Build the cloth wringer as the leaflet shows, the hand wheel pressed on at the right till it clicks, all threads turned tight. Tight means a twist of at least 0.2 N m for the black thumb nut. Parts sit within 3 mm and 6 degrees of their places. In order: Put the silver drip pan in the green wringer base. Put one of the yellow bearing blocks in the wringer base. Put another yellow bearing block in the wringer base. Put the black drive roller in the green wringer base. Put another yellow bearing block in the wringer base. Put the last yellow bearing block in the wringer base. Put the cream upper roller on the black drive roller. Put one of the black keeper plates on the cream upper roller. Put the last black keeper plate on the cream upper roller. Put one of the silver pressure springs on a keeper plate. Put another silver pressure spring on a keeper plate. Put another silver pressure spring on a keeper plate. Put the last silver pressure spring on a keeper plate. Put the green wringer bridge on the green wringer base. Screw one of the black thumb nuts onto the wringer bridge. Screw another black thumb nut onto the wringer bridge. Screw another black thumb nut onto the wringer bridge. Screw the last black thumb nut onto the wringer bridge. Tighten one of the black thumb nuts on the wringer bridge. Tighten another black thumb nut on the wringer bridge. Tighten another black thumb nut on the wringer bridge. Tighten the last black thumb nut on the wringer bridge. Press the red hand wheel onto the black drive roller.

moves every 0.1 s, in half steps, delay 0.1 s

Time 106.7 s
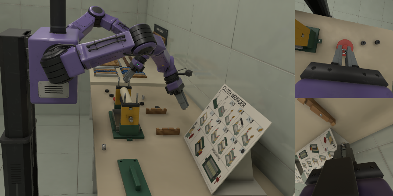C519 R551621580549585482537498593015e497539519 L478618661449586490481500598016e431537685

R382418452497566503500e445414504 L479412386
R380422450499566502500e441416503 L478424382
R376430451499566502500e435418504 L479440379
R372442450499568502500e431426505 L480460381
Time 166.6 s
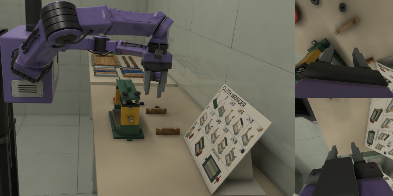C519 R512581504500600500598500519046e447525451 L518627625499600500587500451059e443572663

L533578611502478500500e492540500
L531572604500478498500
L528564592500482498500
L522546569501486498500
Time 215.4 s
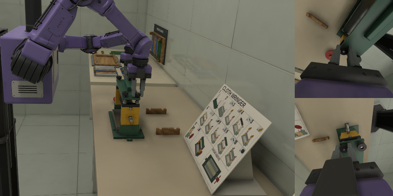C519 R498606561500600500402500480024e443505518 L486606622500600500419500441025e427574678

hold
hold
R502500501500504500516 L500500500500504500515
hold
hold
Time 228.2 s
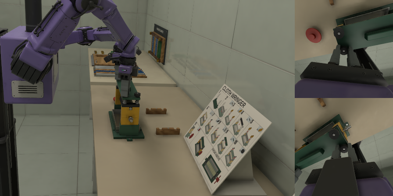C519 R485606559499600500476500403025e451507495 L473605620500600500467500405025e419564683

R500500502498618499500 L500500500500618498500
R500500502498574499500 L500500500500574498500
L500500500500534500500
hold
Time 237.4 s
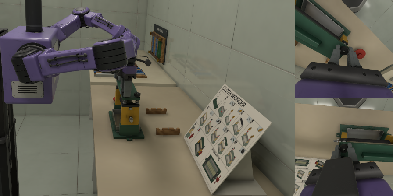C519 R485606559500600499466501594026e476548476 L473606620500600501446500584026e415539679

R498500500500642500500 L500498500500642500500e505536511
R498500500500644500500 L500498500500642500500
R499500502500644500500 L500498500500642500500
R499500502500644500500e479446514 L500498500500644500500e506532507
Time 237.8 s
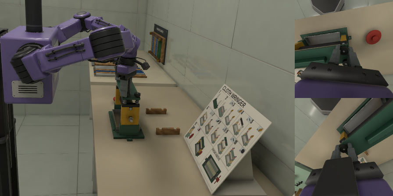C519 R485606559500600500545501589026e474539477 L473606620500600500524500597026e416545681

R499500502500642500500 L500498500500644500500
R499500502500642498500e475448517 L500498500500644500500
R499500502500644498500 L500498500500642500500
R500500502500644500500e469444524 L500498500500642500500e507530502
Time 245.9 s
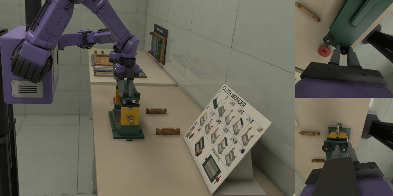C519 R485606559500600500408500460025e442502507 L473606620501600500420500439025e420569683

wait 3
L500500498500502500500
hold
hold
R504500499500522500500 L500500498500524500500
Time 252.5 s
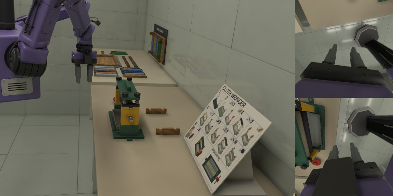C519 R438599574500600499417500444040e430498502 L411581680500600500487500401043e337557683

B500500576
B500500571
B500500564
B500500556
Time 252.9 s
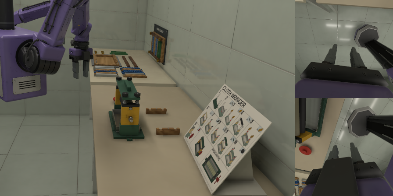C519 R431599592500600499432500427040e439498520 L381581689501600500509500400043e307557675

L501500498 B500500547
B500500537
L504500499 B500500527
R501500498 B500500515
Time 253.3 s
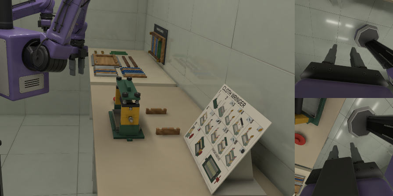C519 R425599601500600499442500419040e443498533 L362581691501600500522500402043e289557667

R503500497 L504500499
hold
hold
hold
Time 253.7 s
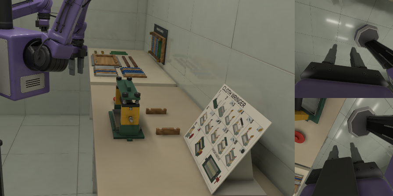C519 R424599602500600500443500418040e443499535 L360581691500600500524500403043e286557665

hold
hold
R500500502
R502498510500498500500
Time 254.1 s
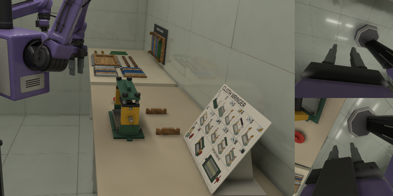C519 R424599602500600500443500418040e443499534 L360581691500600500523500403043e286557665

R506494525502496500500
R512490546502492501500e514508530
R518486570504490501500e524516544
R527486590504486501500e530522560
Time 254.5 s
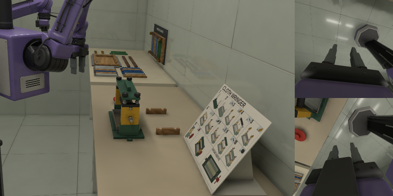C519 R425598607500600500445500416040e444499537 L360581691500600500523500403043e286557665

R536488608504484501500e533530572
R546490622506482500500e535540582
R553496633506480500500e537550590
R564504638506480500500e538562593
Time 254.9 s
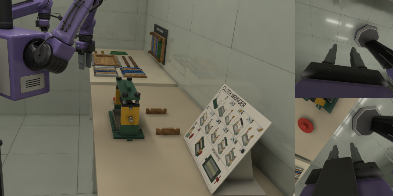C519 R431596625499600503454502411040e449504548 L361581691500600500523500403043e286557665

R575514638506482500500e537572596
R584526633506486500500e536584594
R591540623504488499500e533592589
R596552608501490498500e529598581
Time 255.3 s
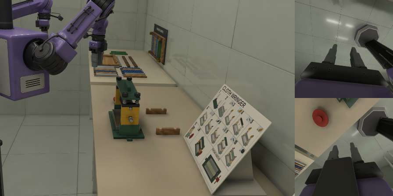C519 R444598648498600505463504407040e456515564 L360581691500600500523500403043e286557665

R597562589501492498500e525600572
R596570570500494498500e520600561
R592574553498496499500e513596552
R586572536497498497500e509588543
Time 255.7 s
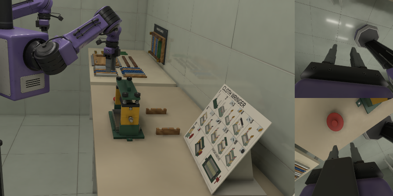C519 R460608663498600504467503406040e460532578 L361581691500600500523500403043e286557665

R573568520495500497500e506576530
R560558509e506562523
R544544503497500497500e504546515
R529530501
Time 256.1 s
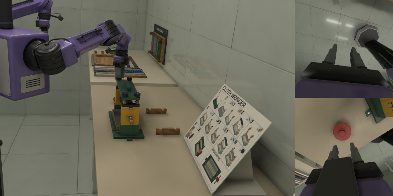C519 R472619666499600501468500405040e461546584 L361581691500600500523500403043e286557665

R515516500500500498500
R506506500
hold
hold
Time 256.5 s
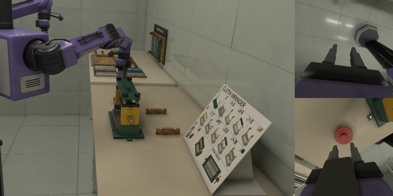C519 R474622666500600500468500405040e462550585 L360581691500600500523500403043e286557665

hold
R500516500500500500510
R500534500500500500523
R500560500
R500574498
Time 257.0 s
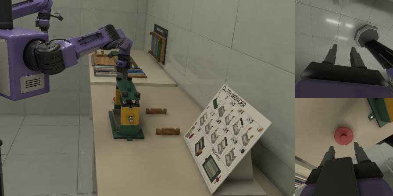C519 R474625666500600500468500405063e461551585 L360581691500600500523500403043e286557665

R500568498500502498500
R498550499
R498528500
R500514500500500500500
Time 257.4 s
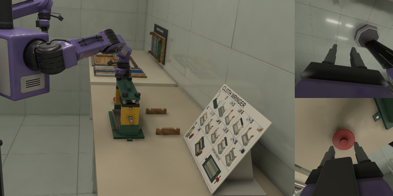C519 R474636666500600500467500406063e461556587 L361581691500600500523500403043e286557665

hold
hold
hold
R500510500
R500522500
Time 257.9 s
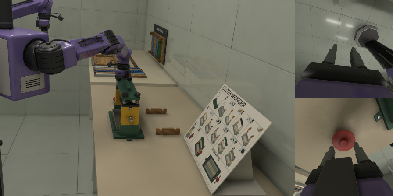C519 R474637666500600500467500406063e461557588 L361581691500600500523500403043e286557665

R500538498
R500550498
R500546500
R500534500
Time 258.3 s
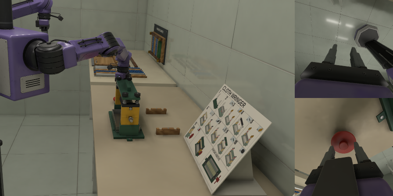C519 R474641666500600500467500406063e460560588 L360581691500600500523500403043e286557665

R500518500
hold
hold
R500500500500500500460
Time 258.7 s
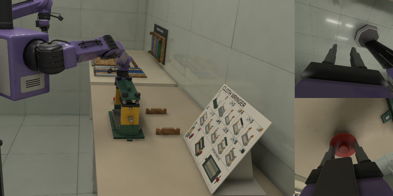C519 R474647666500600500467500406063e459562589 L360581691500600500523500403043e286557665

R500500500500500500460
R500500500500500500460
R500500500500500500467
R500498500
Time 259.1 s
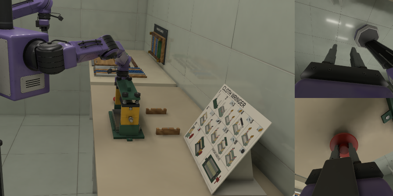C519 R474647666500600500467500406031e459562589 L361581691500600500523500403043e286557665

R500488500e506496492
R500472498
R502444491502500501500
R504420483505502503500
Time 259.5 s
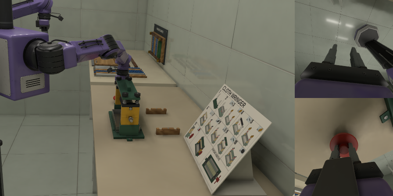C519 R474644666500600500467500406030e460562588 L361581691500600500523500403043e286557665

R506398467512504505500
R506386451517504508500e562404412
R508378436519506512500e567406390
R509374430520506513500e559418377
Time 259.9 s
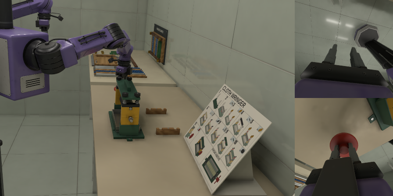C519 R475628661498600507465506406030e467548580 L360581692500600500523500403043e286557665

R508372428522506513500e550428374
R506372428522506513500e539440372
R506372428522506513500e533454372
R508374428522506513500e527468371
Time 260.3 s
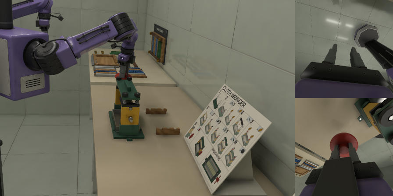C519 R477607649492598520461516409030e476535559 L361581691500600500523500403043e286557665

R511384423524506512500e523484366
R514396416526508514500e522504360
R514418403529508515500e523532348
R516436393532510519500
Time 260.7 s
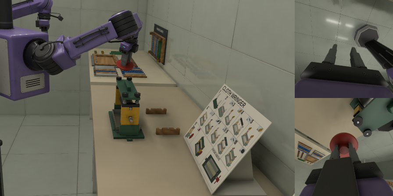C519 R479588636486593535456526414030e481531536 L360581691500600500523500403043e286557665

R517460382536510520500
R519476373538510521500
R516488370541510523500
R518492367543510522500e453726365
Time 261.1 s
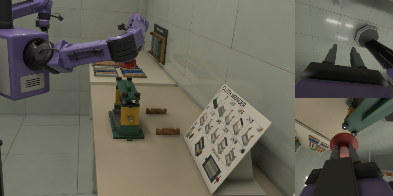C519 R482581616480581555447538424030e483546507 L361581691500600500523500403043e286557665

R518492367543512522500
R523494364541512523500
R524492362541512523500
R524492360541512523500
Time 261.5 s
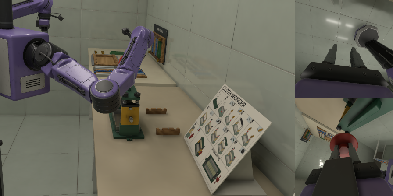C519 R485579594475561575437549439030e473584487 L361581691500600500523500403043e286557665

R524492360543512522500
R524492360543512522500e380582467
R524490360543512522500
R524490362540512521500
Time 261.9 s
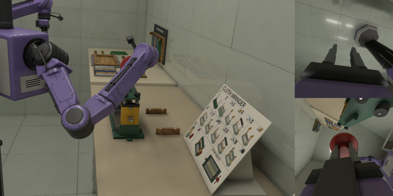C519 R489578570475537589427553457030e452605480 L361581691500600500523500403043e286557665

R523494372538510519500
R519498390533508516500e424488460
R517506405529506515500e422422421
R515520420524506512500e422364398
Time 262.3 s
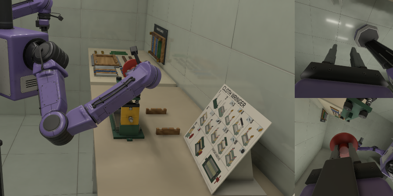C519 R493577550477515596419552473030e437610476 L361581691500600500523500403043e286557665

R515534430521506509500e440346410
R513560445516508506500e461380444
R511588462512506505500e480428472
R507616480e501456487
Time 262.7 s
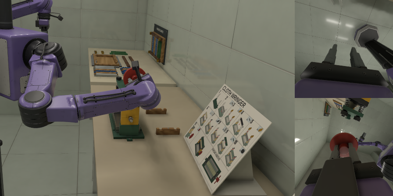C519 R495583539480502598416551482030e426589462 L360581691500600500523500403043e286557665

R504634491e519462493
R501642496e536462497
R498646499e554464503
R498638499e564472508
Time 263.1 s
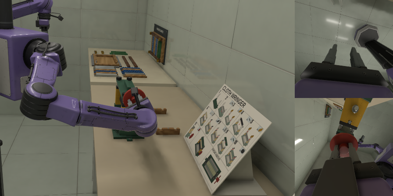C519 R496605537481499598415550484030e428582460 L361581691500600500523500403043e286557665

R498628499e559492514
R499602496
R499572496
R500542498
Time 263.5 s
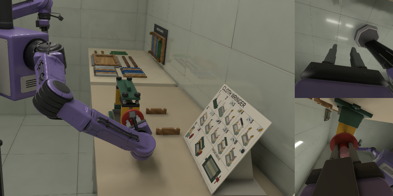C519 R495626537481500598415550484030e438580462 L361581691500600500523500403043e286557665

R498520500
R499508502
hold
hold
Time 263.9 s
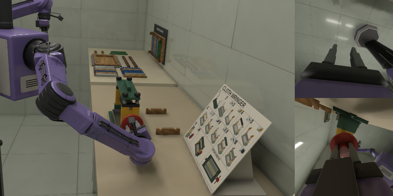C519 R495630537481501598415550483030e440582463 L361581691500600500523500403043e286557665

hold
R500498500
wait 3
R499500504
R498500509
R498498517
R498498523
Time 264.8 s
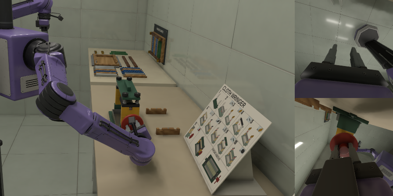C519 R495630537481501598415550483030e440582463 L361581691500600500523500403043e286557665

R498498525
R498500523
R497500519
R496500516
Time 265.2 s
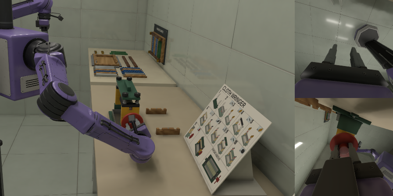C519 R495630541481501598415550483030e441582463 L361581691500600500523500403043e286557665

hold
hold
hold
hold
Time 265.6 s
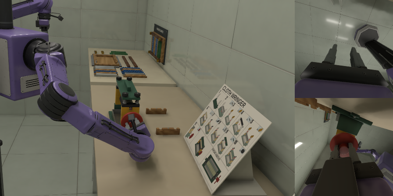C519 R495630543481501598415550483030e441582463 L361581691500600500523500403043e286557665

R499498504
R499498511
R496498517
R495500520
R495500522
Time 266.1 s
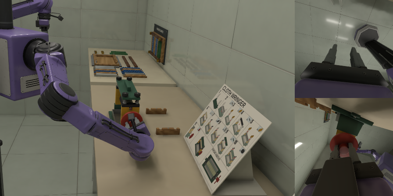C519 R494630545481501598415550483030e441582463 L361581691500600500523500403043e286557665

R495498520
R496498524
R495498528
L498504507
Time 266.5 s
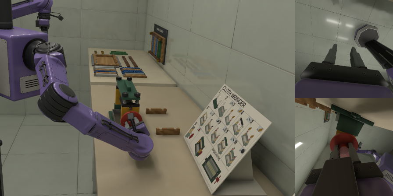C519 R494630545481500598415550484030e441582463 L361581690500600501523501403043e287557665

hold
R494498526 L496504507
hold
hold
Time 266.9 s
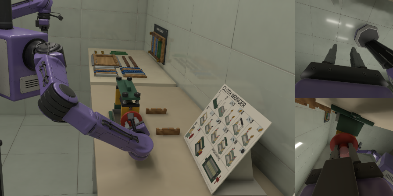C519 R494630546481500598415550484030e441582463 L361581690500600501523501403043e286557665

hold
hold
R495498522
R498498517 L501506510
R500498506
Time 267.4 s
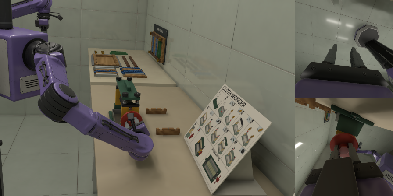C519 R494630546481500598415550484030e441582464 L360581690500600501523501403043e286557665

R501498496
R501498489 L501502506
R502498483
R504498483 L501498498
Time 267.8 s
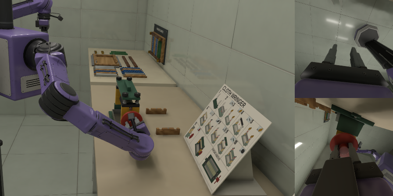C519 R494630545481501598415550483030e441582464 L360582692500600500524500403043e286557665

R502498485
L501500498
hold
hold
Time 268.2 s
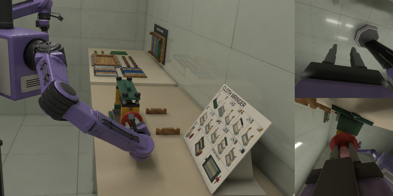C519 R494630544481501598415550483030e441582464 L361582692500600500524500403043e286557665

hold
R500498494
R500498498
R499498502e498506500 L497498497
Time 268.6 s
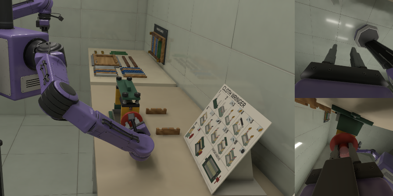C519 R494630544481501598415550483030e441582463 L361582692500600500523500403043e286557665

R499498504e498508500
R500498506
hold
L497500503
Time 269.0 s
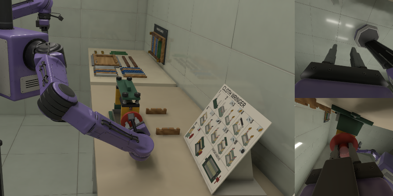C519 R494630545481501598415550483030e441582463 L361581691500600500523500403043e287557665

R499498502
hold
hold
R500500500500500500514
